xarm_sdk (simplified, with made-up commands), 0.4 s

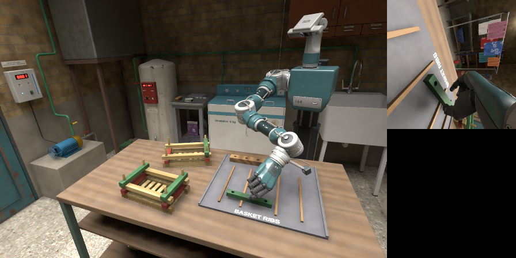R 703 -7 915, 18 -61 -77, 96 28 0, 21, tips 15 22 124, 15 72 126, 7 44 74, -10 40 66, -21 39 59. Base. Camera 1298 237 1427, -71 -60 -38, -62 78 -6
arm.set_servo_cartesian([702.8, -7.2, 914.8, 179.9, 39.7, 106.0])
arm.set_gripper_position(190)
arm.move_thumb(15.2, 21.7, 124.5)
arm.move_index(14.8, 72.4, 125.7)
arm.move_middle(6.7, 43.9, 74.3)
arm.move_ring(-9.7, 40.4, 65.7)
arm.move_little(-21.5, 39.3, 59.4)
base.move(0.0, 0.0, 0.0)

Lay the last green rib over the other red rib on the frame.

arm.set_servo_cartesian([705.2, -13.4, 894.1, 179.2, 39.8, 105.5])
arm.set_gripper_position(192)
arm.move_thumb(15.3, 21.2, 124.5)
arm.move_index(14.7, 72.3, 125.7)
arm.move_middle(6.6, 44.0, 74.5)
arm.move_little(-21.1, 39.0, 59.0)
